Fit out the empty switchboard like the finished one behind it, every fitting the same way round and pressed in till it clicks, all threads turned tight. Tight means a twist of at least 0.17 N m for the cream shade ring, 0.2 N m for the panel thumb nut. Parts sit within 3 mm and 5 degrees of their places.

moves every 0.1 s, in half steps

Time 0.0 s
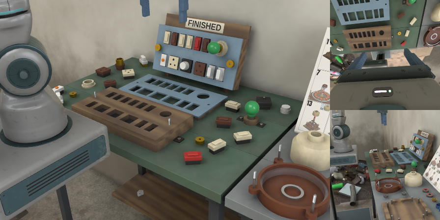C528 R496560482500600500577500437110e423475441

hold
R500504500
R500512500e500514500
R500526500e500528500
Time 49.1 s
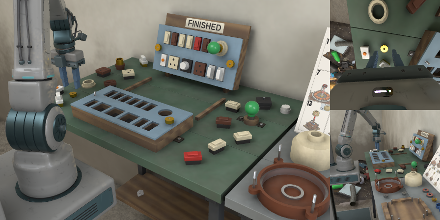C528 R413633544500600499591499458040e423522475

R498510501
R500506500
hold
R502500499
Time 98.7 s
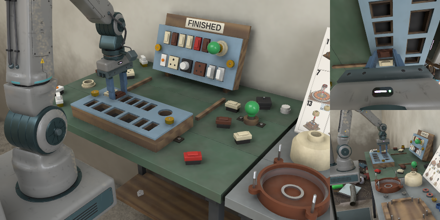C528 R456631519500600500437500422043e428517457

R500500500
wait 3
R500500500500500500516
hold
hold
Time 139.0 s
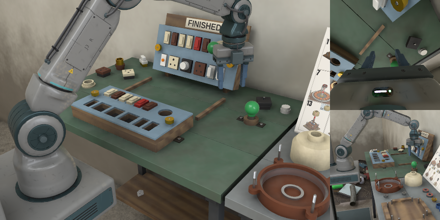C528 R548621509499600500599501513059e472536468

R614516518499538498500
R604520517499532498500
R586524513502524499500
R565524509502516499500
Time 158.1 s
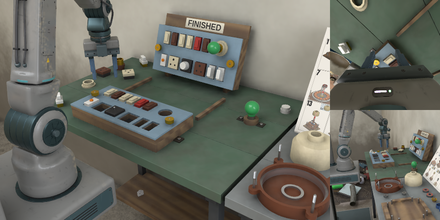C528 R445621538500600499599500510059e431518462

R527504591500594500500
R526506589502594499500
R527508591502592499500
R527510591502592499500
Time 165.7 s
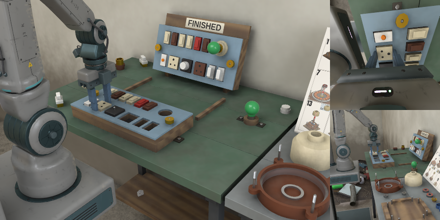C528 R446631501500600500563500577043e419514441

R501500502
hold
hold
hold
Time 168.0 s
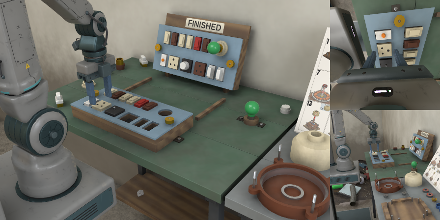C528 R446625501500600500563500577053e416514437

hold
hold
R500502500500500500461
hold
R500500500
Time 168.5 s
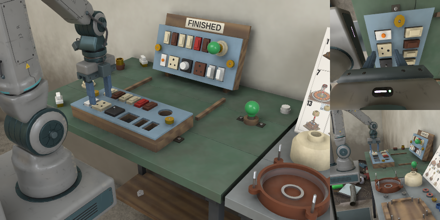C528 R446625501500600500563500577053e416514437

hold
hold
hold
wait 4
R500502500
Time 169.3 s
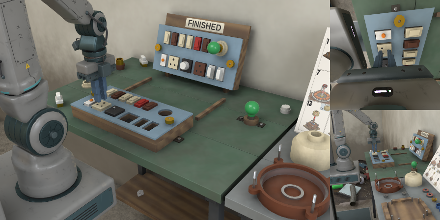C528 R446625501500600500563500577014e416514437

R500508500
R500512500
R500512500
R500510500
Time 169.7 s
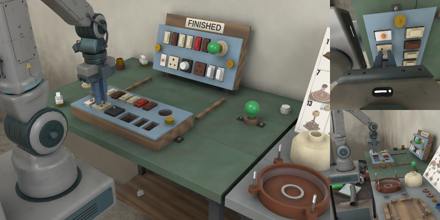C528 R446627501500600500563500577014e417514438

R500512500
R500512500
R500512500
R500514500
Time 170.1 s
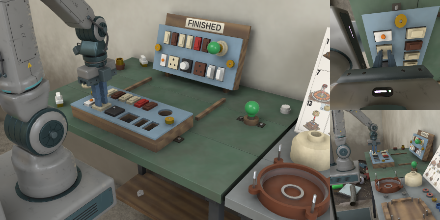C528 R446629501500600500563500577014e418514440

R500518500
R500522500
R500526500
R501500502
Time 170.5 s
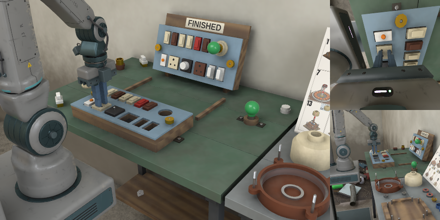C528 R446629501500600500563500577014e418514440

hold
R500502500
hold
hold
hold
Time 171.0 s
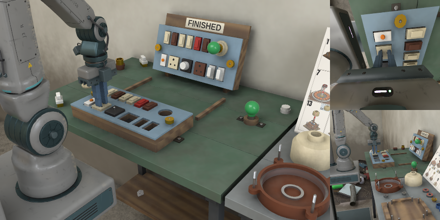C528 R446629501500600500563500577014e418514440

R499480498
R499464498
R499468498
hold
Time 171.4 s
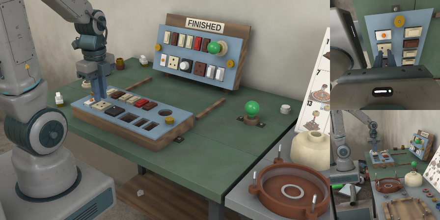C528 R446624501500600500563500577014e415514436

hold
hold
R499498522500500500540
R495494547500500500540
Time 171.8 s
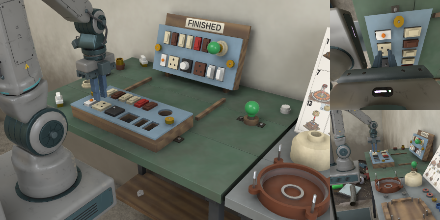C528 R446624501500600500563500577017e416514437

R488494580500500500527
R485496603500502500500
R483498620
R482500630500502500500
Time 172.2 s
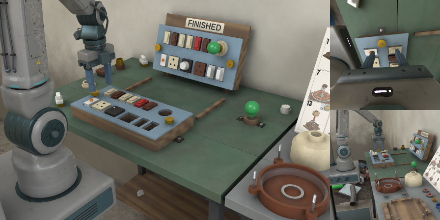C528 R443622523500600499564501577059e425516452

R480502634
R482504633500502500500
R482506633
R483510634503502501500
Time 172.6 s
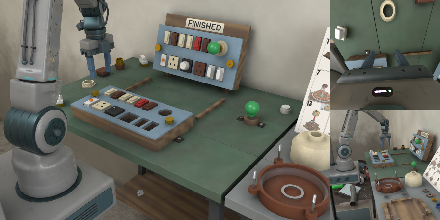C528 R439623551500600498565501576059e434523474

R483512634503502501500
R482514630
R483518620502502499500
R485522607
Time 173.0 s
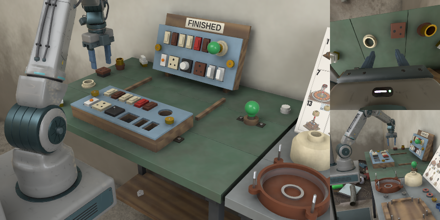C528 R435626578500600499566501575059e437536496

R489524582
R494526559
R497520532
R499516514
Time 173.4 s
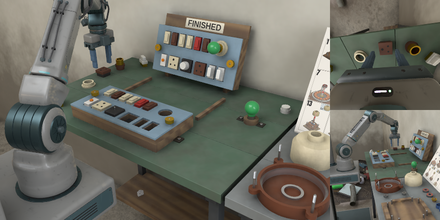C528 R433631591500600499566501575059e436547508

R500508504
hold
R500500500
hold
R500500500
hold
R500502500
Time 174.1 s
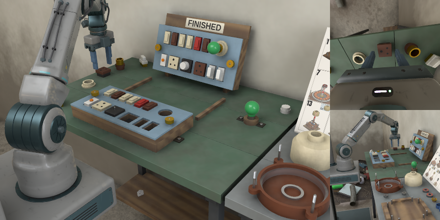C528 R433632592500600500566500575059e436547508

R500506500
R500512500
R500518500
R499518498
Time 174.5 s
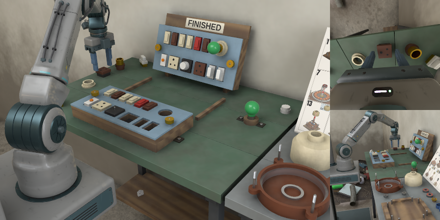C528 R433635592500600500566500575059e436548509

R499514498
R500508500
hold
hold
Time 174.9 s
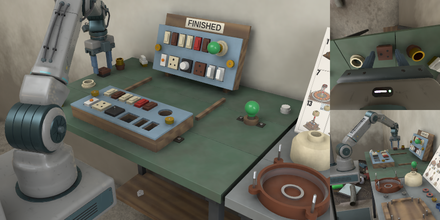C528 R433637592500600500566500575059e436549509

R502500499
hold
hold
hold
R500500500500500500472
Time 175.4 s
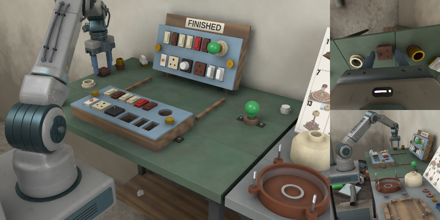C528 R433637592500600500566500575058e436549509

hold
hold
hold
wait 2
R500480493
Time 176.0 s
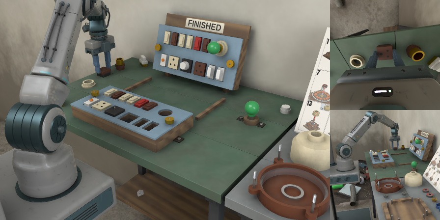C528 R433637592500600500566501575043e436549509

R505462481500506500500
R516448452500526500500
R527450422500550500500
R534454398500570500500
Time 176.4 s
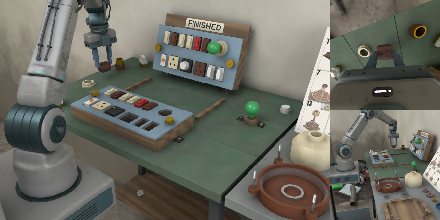C528 R437627580500600500583500556043e436539500

R538460386498584501500
R537468384498594501500
R537474384497598499500
R535478388497600499500
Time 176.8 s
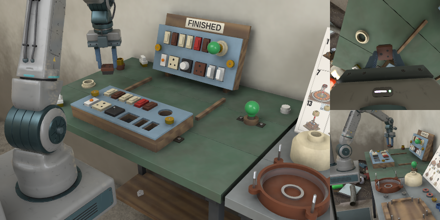C528 R445621556500600500600500492043e432525480

R534482391500600500500
R533486393500600500500
R533488393498600501500
R534490395497600499500
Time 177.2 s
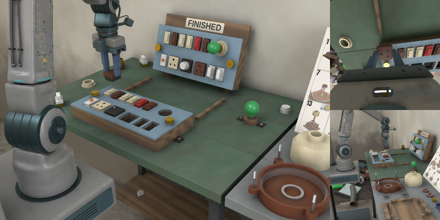C528 R452618533499600500568500427043e428518462

R534490395497600499500
R535494392500600500500
R536498390500600500500
R537500384500600500500
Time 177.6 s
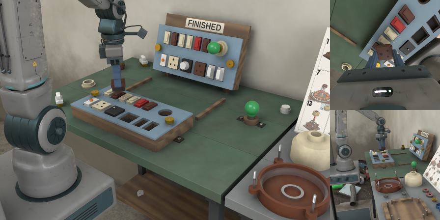C528 R459617510500600500502500400043e423515446

R536504382497596499500
R535512388497584499500
R532518403499568498500
R524524426500550500500
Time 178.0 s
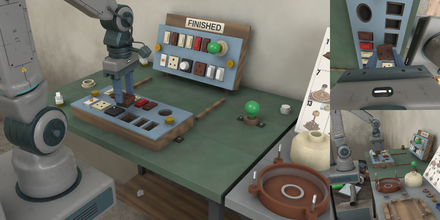C528 R466620488500600500447500415043e418515433

R517526449500534500500
R509524472497520499500
R505518488
R502510496500502500500
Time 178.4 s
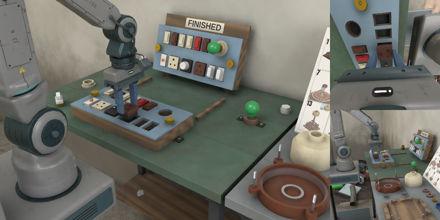C528 R468624483500600499437499422043e418515432

hold
R500500500
hold
hold
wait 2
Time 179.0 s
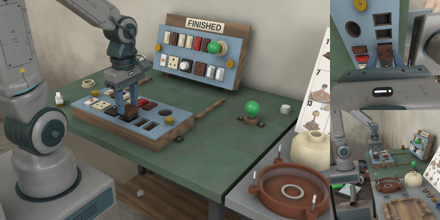C528 R468625483500600500437500422043e418515432

R500504500
R501510502
R501512502
R500512500
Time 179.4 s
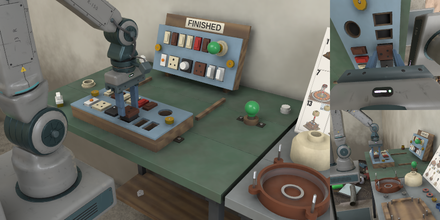C528 R468627483500600500437499422043e419514434

R500512500
R500512500
R500510500
R500510500
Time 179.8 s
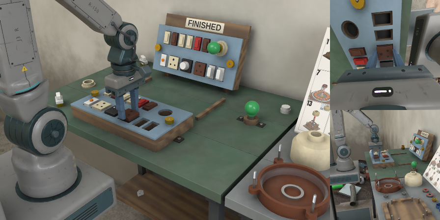C528 R468629483500600500437500422043e420514435

R500512500
R500512500
R500512500
R500514500
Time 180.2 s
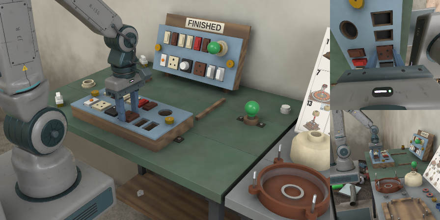C528 R468630483500600500437500422043e421514437

R500518500
R500522500
R501528502
R501532502
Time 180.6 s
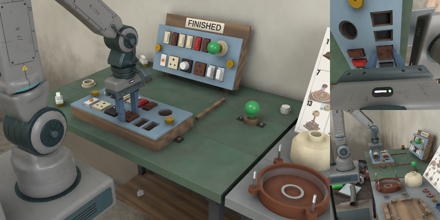C528 R468631483500600500437500422043e421514437

R501500502
hold
R501500502
hold
hold
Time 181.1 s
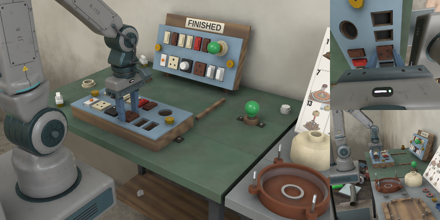C528 R468630483500600500437499422043e421514437

hold
R500500500
R500498500
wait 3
R501500502500500500510
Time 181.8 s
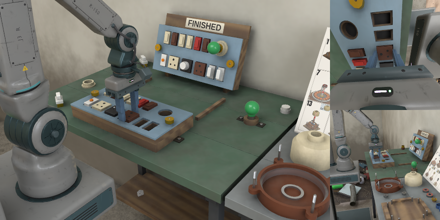C528 R468630483500600500437499422043e421514436

hold
hold
hold
R499494498
R499484498
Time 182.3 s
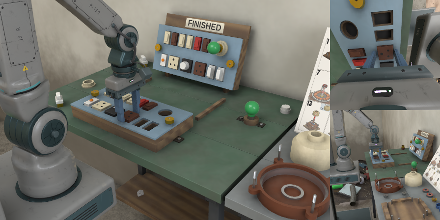C528 R468630483500600500437499422053e420514436

R499478498
R500478500
R501482502
R500490500
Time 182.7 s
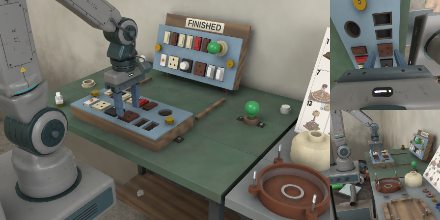C528 R468625483500600500437500422053e418515433

R500496500
hold
hold
hold
R500500500500500500461
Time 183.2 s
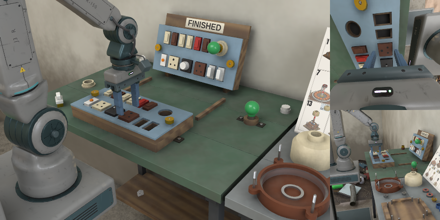C528 R468625483500600500437499422053e418515433

hold
hold
hold
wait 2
R502502499
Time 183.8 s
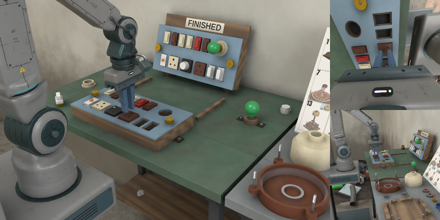C528 R468625483500600500437500422014e418515433

R502508499
R500512500
R500512500
R500512500
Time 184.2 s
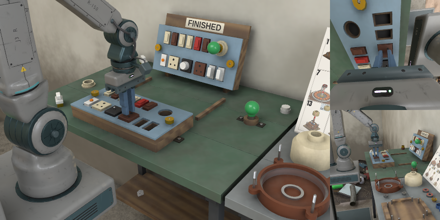C528 R468627483500600500437499422014e419514434

R500512500
R500512500
R500510500
R500512500
